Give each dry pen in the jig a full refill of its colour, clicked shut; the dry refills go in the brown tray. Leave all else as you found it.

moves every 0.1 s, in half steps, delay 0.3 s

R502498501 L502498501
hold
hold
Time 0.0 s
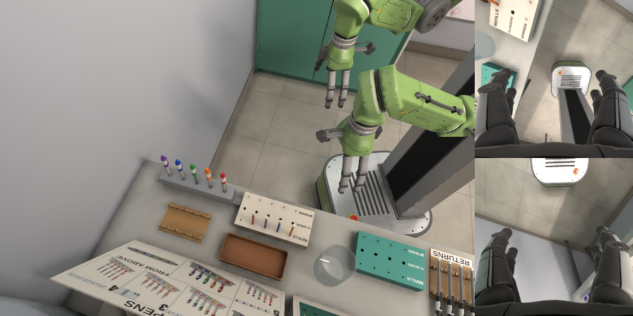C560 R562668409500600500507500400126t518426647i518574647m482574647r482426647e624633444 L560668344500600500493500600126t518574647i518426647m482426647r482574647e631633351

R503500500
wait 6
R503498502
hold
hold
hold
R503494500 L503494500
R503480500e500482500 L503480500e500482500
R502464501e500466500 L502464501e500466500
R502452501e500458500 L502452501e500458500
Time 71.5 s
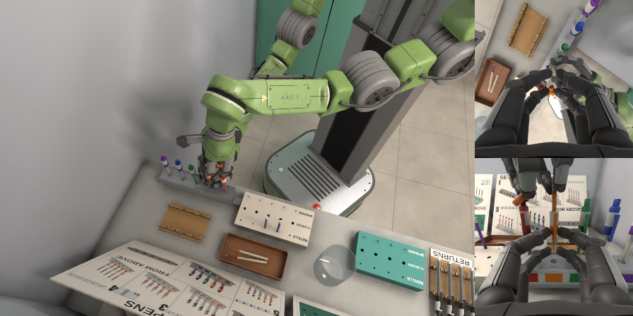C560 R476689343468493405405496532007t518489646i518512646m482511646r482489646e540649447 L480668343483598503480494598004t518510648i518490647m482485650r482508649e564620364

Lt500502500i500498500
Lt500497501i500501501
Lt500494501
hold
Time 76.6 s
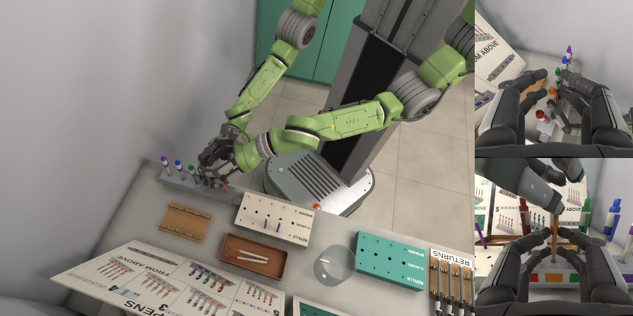C560 R476689343468493405405496532007t518489646i518512646m482511646r482489646e540649447 L476671343412548495498506600020t518518646i518482646m482482646r482518646e602645375

L496482479
L498496476
L500508483
L500514493
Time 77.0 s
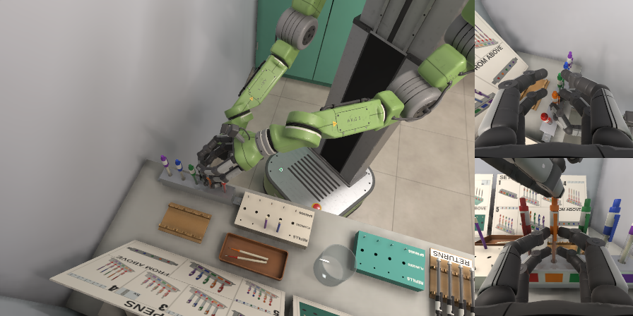C560 R476689343468493405405496532007t518489646i518512646m482511646r482489646e540649447 L475665342412547495498506600020t518518646i518482646m482482646r482518646e601644375

L500516500
L503522502r500500501
L503524502500500497500r500501502
L504526501r500503503
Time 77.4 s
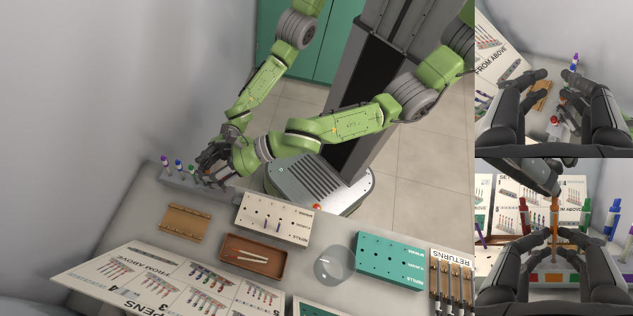C560 R476689343468494405405496532007t518489646i518512646m482511646r482489646e540649447 L474666338412547495498506600020t518518646i518482646m482482646r482518646e599644374

Lr500504503
Lr500505503
Lr500507503
L503526502r500508503
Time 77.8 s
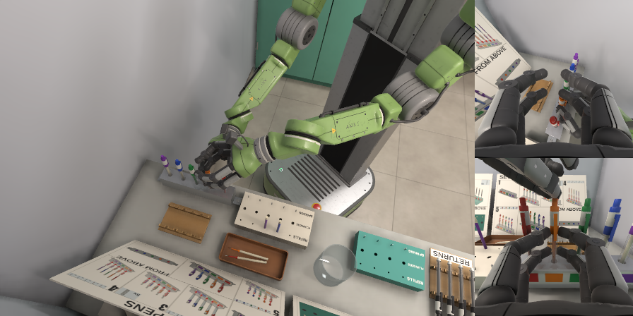C560 R476689343468494405405496532007t518490646i518513646m482511646r482489646e539649447 L474666338412546495498505600020t518518646i518482646m482482646r482516646e599644374

Rt501513494i499482492m499485493r499514494 L503524502r500509503
Rt500504498i500494498m500495498r500505498 L503514502
Rt500499500i500501500m500501500r500499500 L500502503r500509503
Rt500498500m500501500r500499500 L488490509500500497500
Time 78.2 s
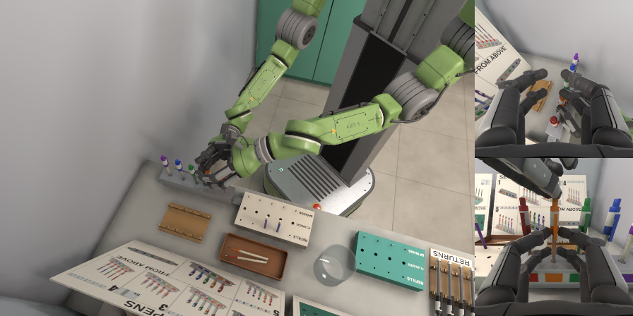C560 R476689343468494405405496532007t518490646i518513646m482511646r482489646e539649447 L474666338412546495497505600020t518518646i518482646m482482646r482518647e599644374

Rt500498500i500501500m500501500r500498500 L471480518501500496500r500505501
R502498504t500498500i500501500m500502500r500498500 L447480530504500495500r500499499
R504498511t500497500i500503500m500503500r500497500 L431490538505500494500r500494498
R509498524 L430496540505500494500r500494498
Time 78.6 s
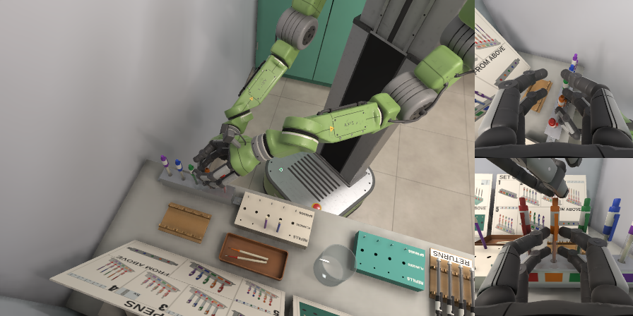C560 R476689343468494405405496532011t518487646i518515646m482513647r482487646e540649447 L473665339413549496498505600020t518518646i518482646m482482646r482525649e598643373

R510498537t500497500i500501500m500502500r500498500 L438496536505500496500
R497498543501500498500m500502500 L463496522504500498500
R477498540r500499500 L486498509
R449498534504500495500 L498500503r500499500
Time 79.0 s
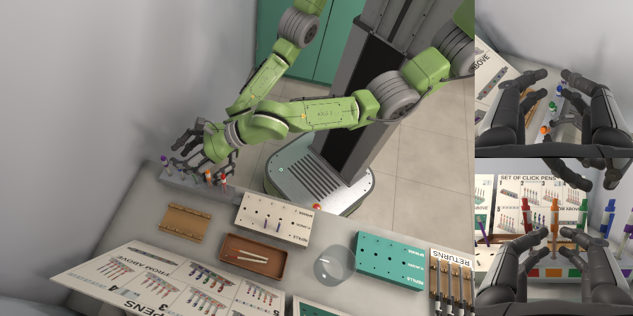C560 R477690347468494405405496532017t518484646i518517646m482516647r482484646e541649449 L458664347415553497498501600020t518518646i518482646m482482646r482520647e586640371

R427496527505500494500r500499500
R425496516505500494500
R438500503506500495500
R460498483
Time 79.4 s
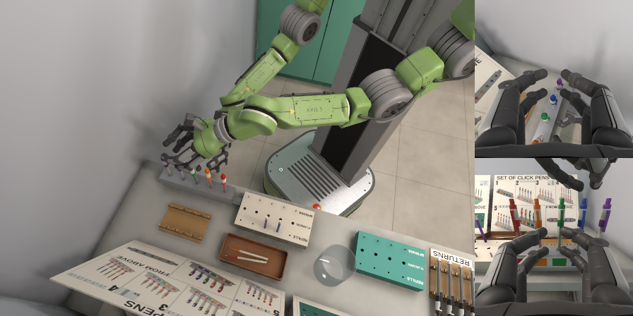C560 R469689355468496405405498532018t518483646i518517646m482517647r482483646e542649452 L454663349415553498498500600020t518518646i518482646m482482646r482518647e581639370

R481498468
R492498471e477492480
R496498482e482490484 Le497506500
R499498492
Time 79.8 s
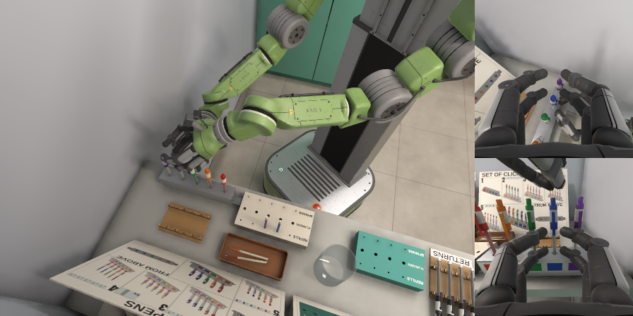C560 R457689354469500405405500531018t518483646i518517646m482517647r482483646e533647447 L454664349415553498498500600020t518518646i518482646m482482646r482518647e581639370

hold
hold
R503498500
R503498500
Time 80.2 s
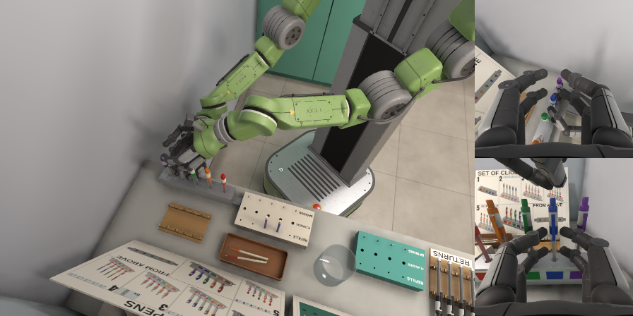C560 R456689350468500405405500532018t518483646i518517646m482517647r482483646e529645444 L454664349415553498498500600020t518518646i518482646m482482646r482518647e581640370

hold
L503498500
hold
L503498500
hold
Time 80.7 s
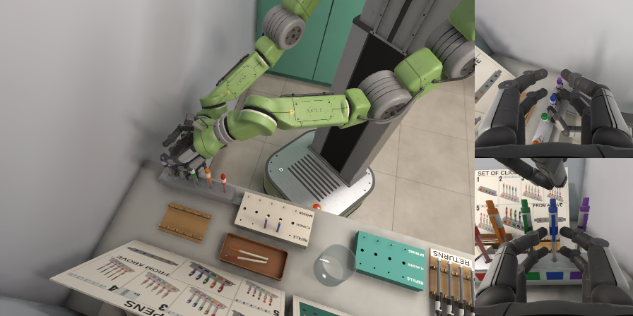C560 R456689350468500405405500532018t518483646i518517646m482517647r482483646e529645444 L454664349415553498498500600020t518518646i518482646m482482646r482518647e581640370

hold
Rt500505500i500496500m500495500r500504500 L504504501
L503512502
R502498501t500505500i500495500m500495500r500504500 L503518502
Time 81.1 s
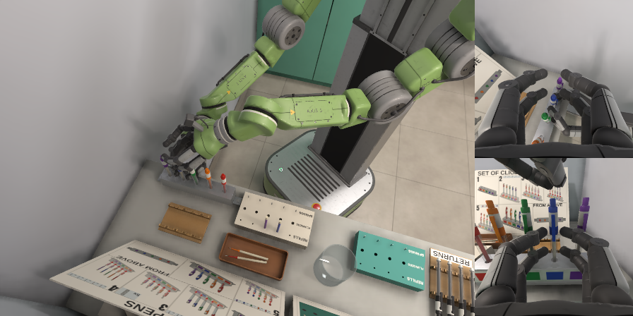C560 R456689350468500405405500532018t518483646i518517646m482517647r482483646e529645444 L454663349415553498498500600020t518518646i518482646m482482646r482518647e581640370

Rt500505500i500495500m500495500r500505500 L503522502
Rt500499500i500501500m500499500 L504524501
Ri500500499r500502500 L503522500
Rt500507497i500490496m500490496r500508497 L502518501
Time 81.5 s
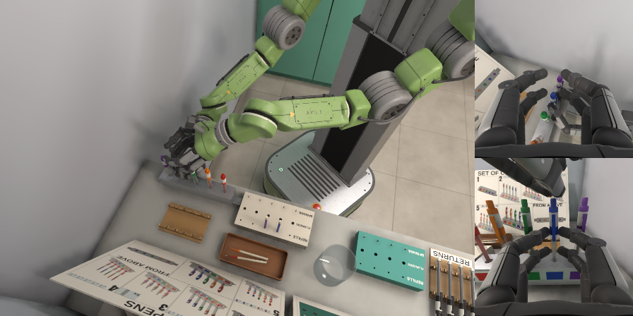C560 R456689350468500405405500532011t518487647i518514647m482513647r482486646e529645444 L455667349415553498498500600020t518518646i518482646m482482646r482518647e582640371

Rt500514494i500481492m500481491r500516492 L502512501
Rt500518492i500476489m500476488r500523488
L503500500
hold
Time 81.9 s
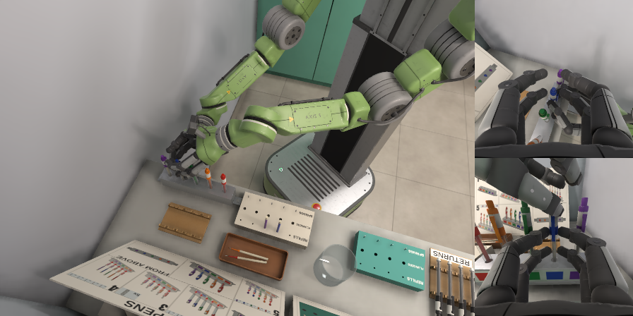C560 R456689350468500405405500532009t518488646i518513646m482512647r482488647e529645444 L455671349415553498498500600020t518518646i518482646m482482646r482518647e582641371

hold
L499498502
hold
L499498502
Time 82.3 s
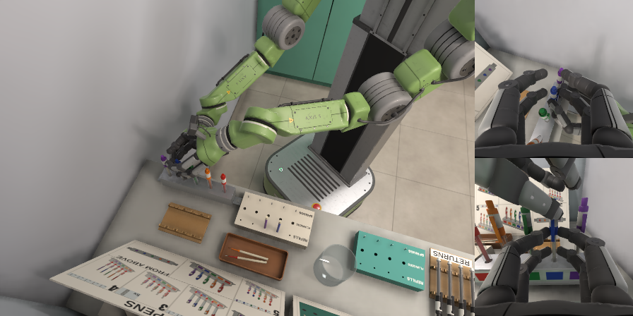C560 R456689350468500405405500532007t518489646i518512646m482511646r482489646e529645444 L455672349415553498498500600020t518518646i518482646m482482646r482518647e582641371

L502498501
hold
hold
Lm500509500r500492500
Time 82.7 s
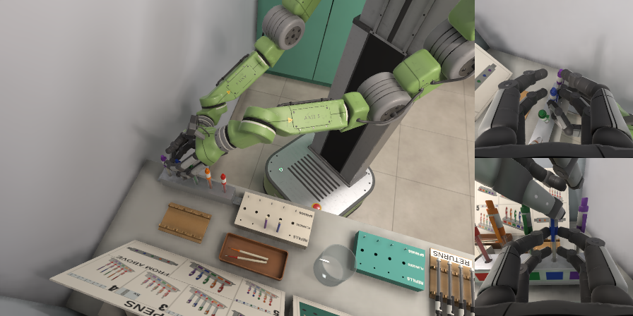C560 R456689350468500405405500532007t518489646i518512646m482511646r482489646e529645444 L454672349415553498498500600020t518518646i518482646m482482646r482518647e582641371

Lm500510500r500490500
Lm500509500
Lm500508499r500489498
Lm500512498r500486496
Lm500513497r500485495
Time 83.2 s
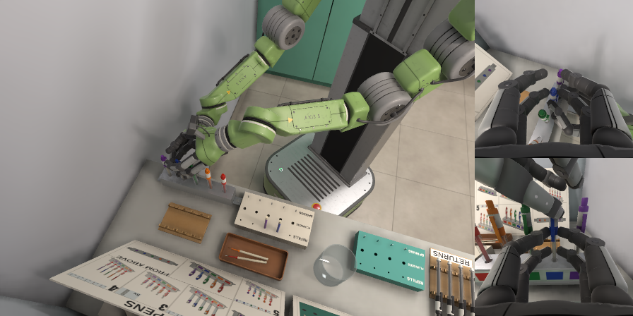C560 R456689350468500405405500532007t518489646i518512646m482511646r482489646e529645444 L454672349415553498498500600020t518518646i518482646m482487647r482514647e582641371

Lm500515495r500483493
Lm500519492r500481492
hold
hold
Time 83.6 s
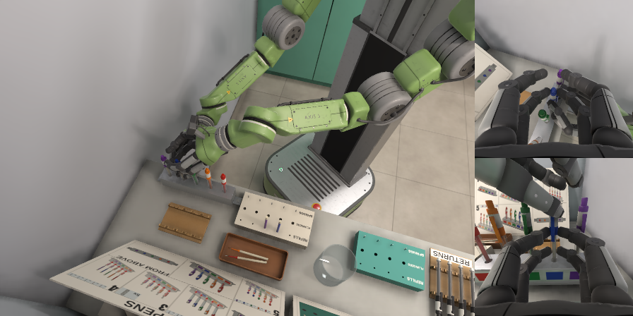C560 R456689350468500405405500532007t518489646i518512646m482511646r482489646e529645444 L454671349415553498498500600020t518518646i518482646m482488649r482512649e582641371

L502498501
L502496501
L502492501
L502484501
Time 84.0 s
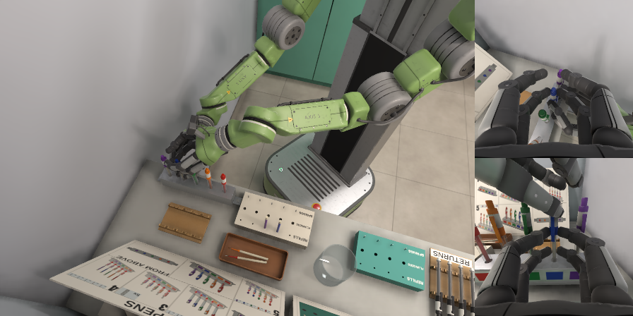C560 R456689350468500405405500532007t518489646i518512646m482511646r482489646e529645444 L454671349415553498498500600020t518518646i518482646m482488649r482512649e582641371

L502474501
L500466500
L503472500
L503476500
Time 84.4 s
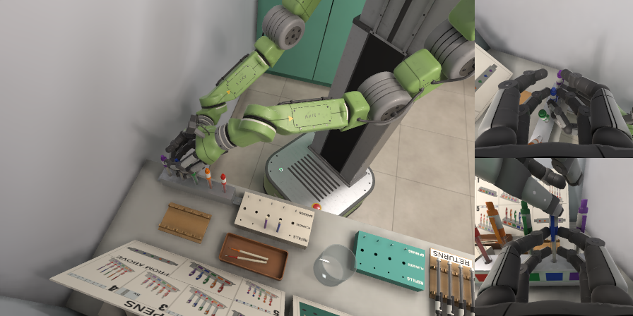C560 R456689350468500405405500532007t519489646i518512646m482511646r482489646e529645444 L454670349415553498498500600020t518518646i518482646m482488649r482512649e582641371

L502486501
L502494501
hold
hold
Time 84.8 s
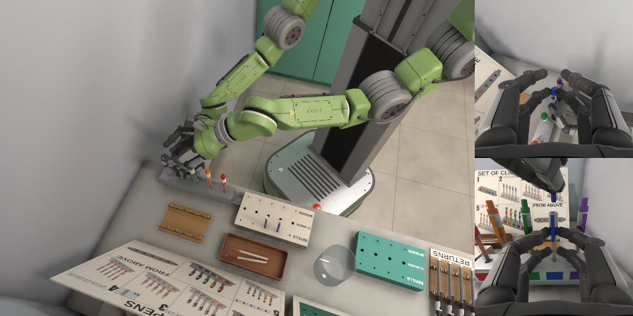C560 R456689350468500405405500532007t518489646i518512646m482511646r482489646e529645444 L454664349415553498498500600020t518518646i518482646m482488649r482512649e582640371

Rm500479490r500521490 L521488486500498487500
R502494501 L541476469500498473500
R502474501 L558468453502500464500
R502450501 L566464442502500464500
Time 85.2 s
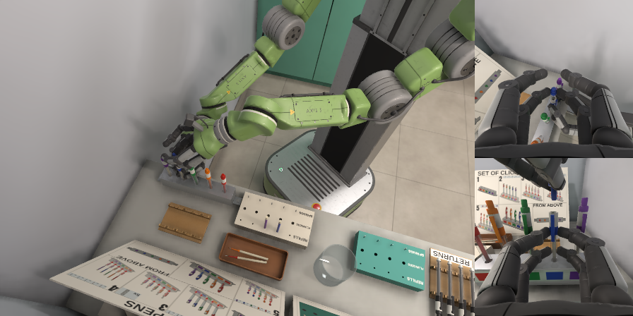C560 R456689350468500405405500532007t518489646i518512646m482511646r482489646e529645444 L455664349416554498498500600020t518518646i518482646m482488649r482512649e581640370

R503420500 L566470442501500476500
R503396500 L561480449500500487500
R500384490 L555484454
R500386477499500502500 L552484454
